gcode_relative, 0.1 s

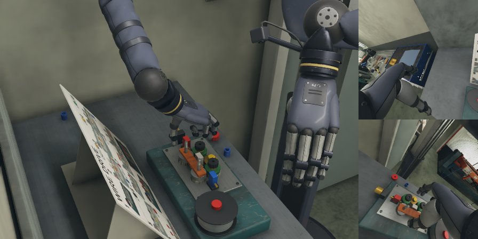R 262 -310 1023, 0 0 -100, -60 80 0, 76, tips 15 3 124, 23 93 125, 6 95 125, -10 41 66, -22 39 59. L 503 -78 1239, 0 0 -100, -100 0 0, 96, tips 15 12 123, 21 -106 124, 4 -106 125, -13 -107 122, -28 -104 102. Camera 1074 -126 1739, -76 -20 -62, -26 97 0

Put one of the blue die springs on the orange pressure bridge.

T1 G91 G1 X-7.7 Y5.8 Z-0.4 A0.0 B0.0 C-2.7 S55.2
T1 M100 (thumb) -0.1 5.1 -0.1
T1 M100 (index) 0.0 -4.3 -0.2
T1 M100 (middle) 0.0 -4.2 0.0
